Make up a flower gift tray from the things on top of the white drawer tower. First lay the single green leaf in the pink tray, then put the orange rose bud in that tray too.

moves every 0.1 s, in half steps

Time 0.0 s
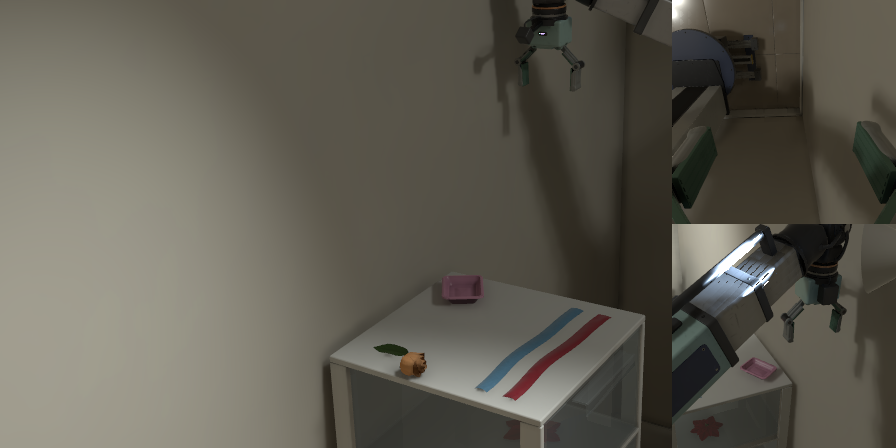C523 R594636733500600500420500560096e615589726

hold
R490508487500504500500
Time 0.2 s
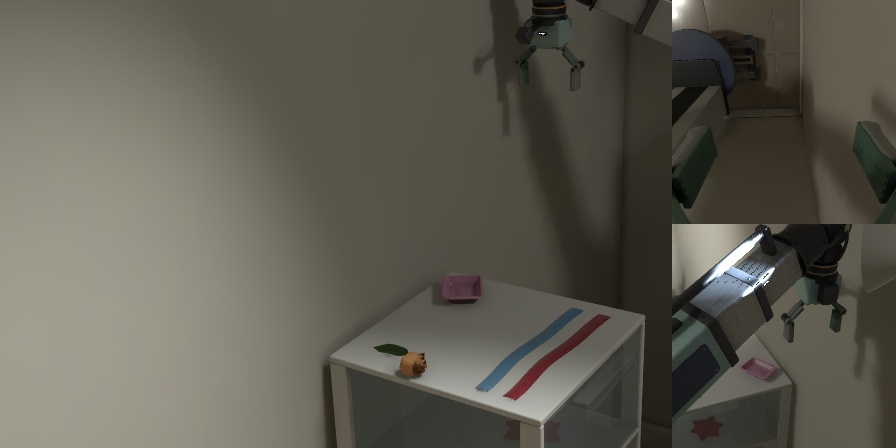C523 R594636733500600500420500560096e615589726

R473520465500510500494
R451536439500518500500
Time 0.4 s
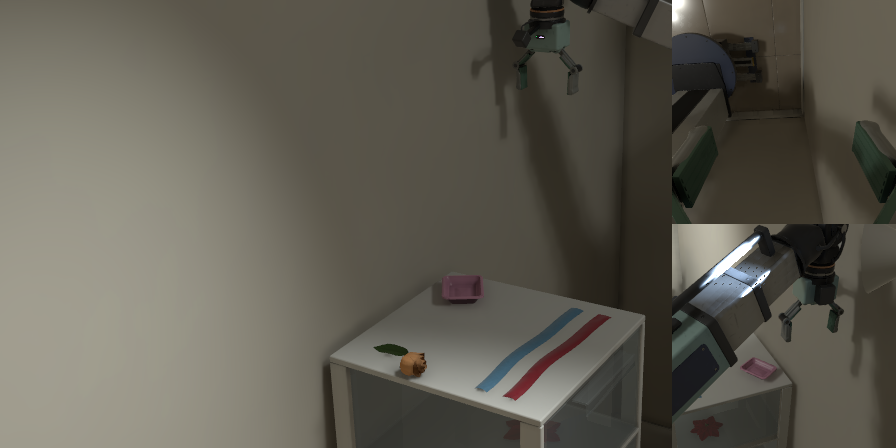C523 R591637730500600500422500563091e614590724

R434548417500526500491
R423556403500530500500
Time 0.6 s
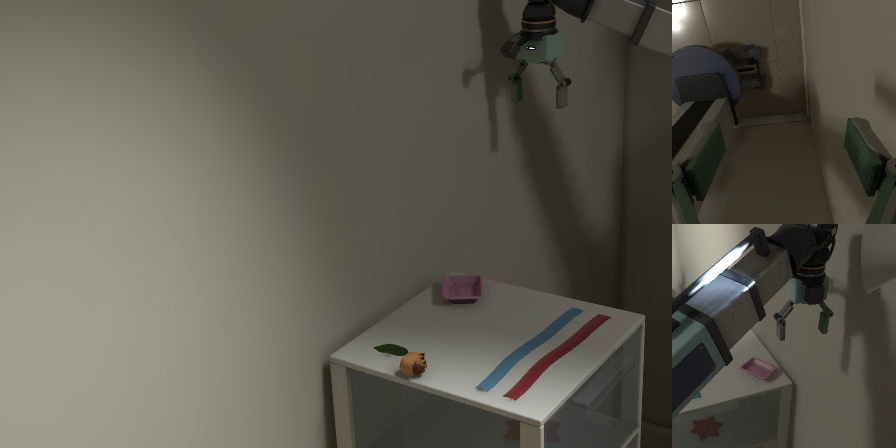C523 R586642723500600500427500569086e610593719

R417560395500532500496
R416560393500532500500
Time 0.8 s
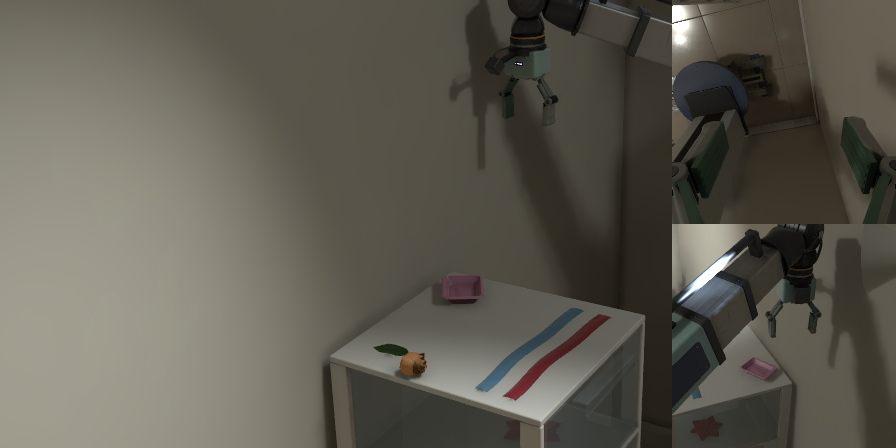C523 R579647714501600501434500575082e604597712

R416560393498532501497
R417560395498532501500
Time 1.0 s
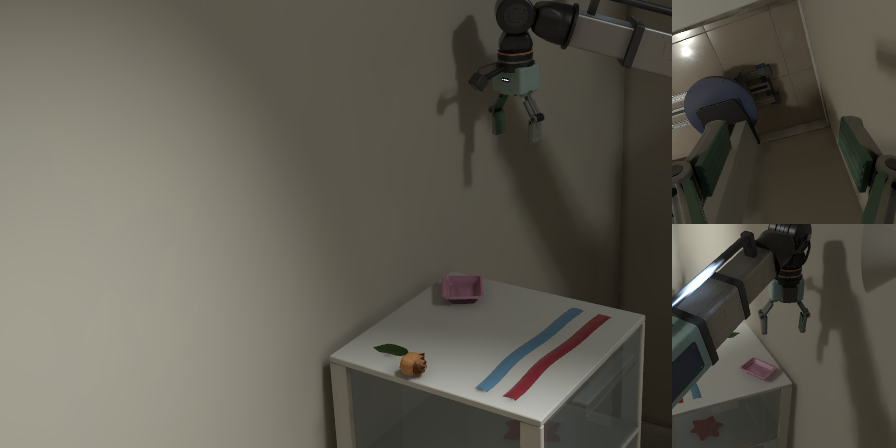C523 R572652705501600500441500581079e597601705

R416562393498532501496
R416560393498532501500
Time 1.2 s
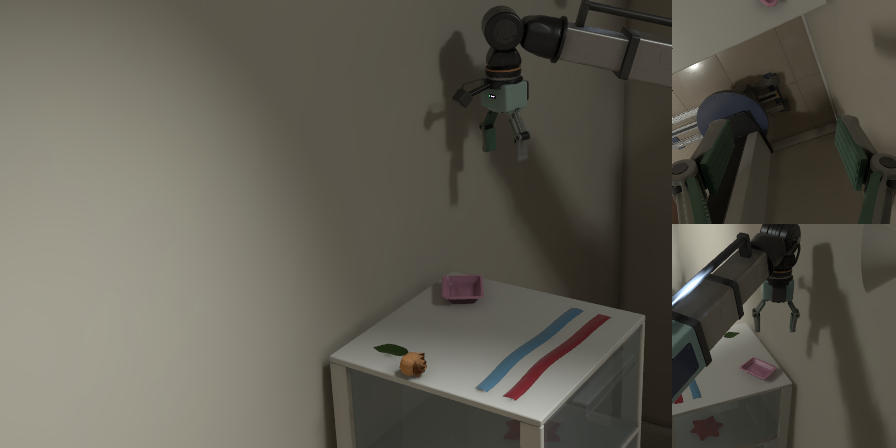C523 R565657696501600500449500586075e591605698

R416562393498532501496
R417560395498532501500
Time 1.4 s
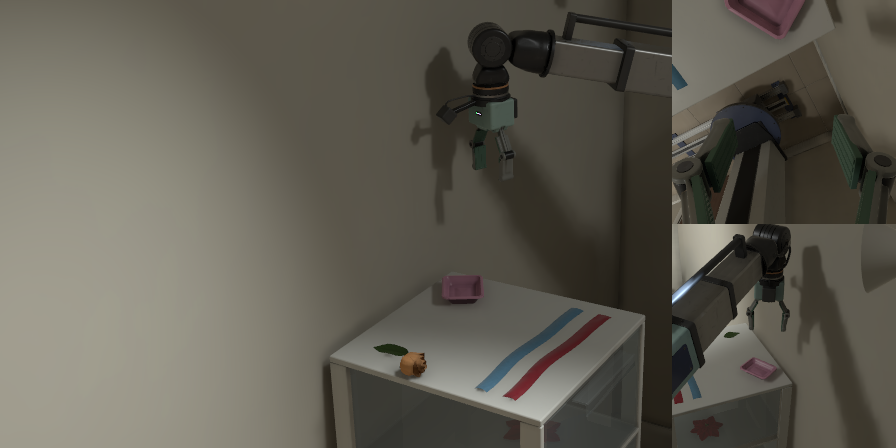C523 R558662688500600500457500590071e584609690

R418560394500532500497
R417562392500532500500
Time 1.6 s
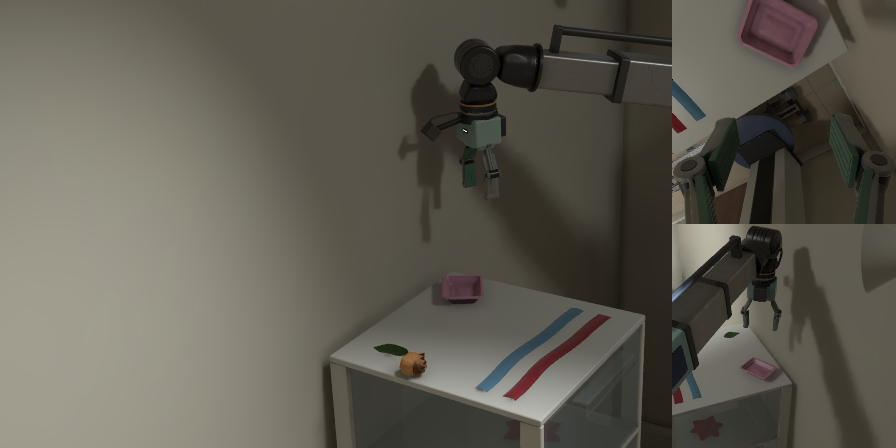C523 R552667679501600500465500594068e577613683

R416562393500534500496
R416562393498534501500
